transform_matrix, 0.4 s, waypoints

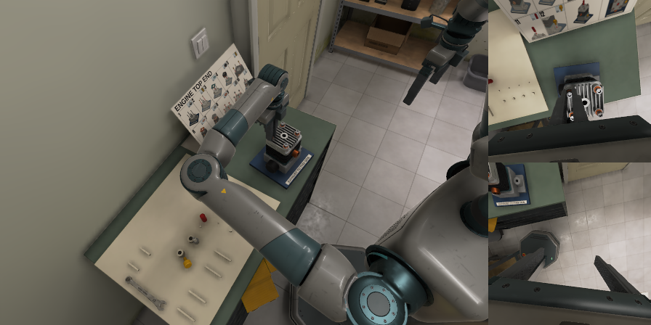R 353 -401 327, 0 0 -100, 0 -100 0, 128. L 607 9 190, 0 0 -100, 23 -97 0, 12. Base. Camera 168 412 988, 44 -27 -86, -62 -78 -6
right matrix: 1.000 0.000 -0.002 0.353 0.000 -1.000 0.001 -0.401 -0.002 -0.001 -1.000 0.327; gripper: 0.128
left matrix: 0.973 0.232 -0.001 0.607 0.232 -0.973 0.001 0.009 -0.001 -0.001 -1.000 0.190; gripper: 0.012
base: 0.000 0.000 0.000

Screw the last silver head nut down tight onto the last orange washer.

right matrix: 1.000 0.000 -0.001 0.353 0.000 -1.000 0.001 -0.401 -0.001 -0.001 -1.000 0.327
left matrix: 0.732 -0.681 -0.001 0.607 -0.681 -0.732 0.002 0.010 -0.002 -0.001 -1.000 0.189; gripper: 0.001
